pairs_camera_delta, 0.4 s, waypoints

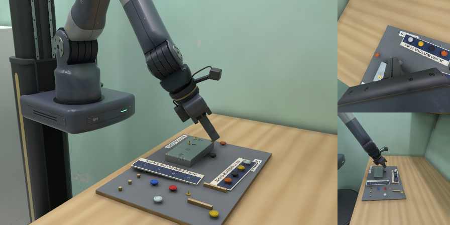R 111 55 827, 54 78 32, 14 29 -95, 0. Camera 355, 2 -96 -29

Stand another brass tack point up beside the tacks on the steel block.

position x=-63 y=+7 z=-6 rotation rx=+0.0 ry=+0.8 rz=+0.6 grip=-1
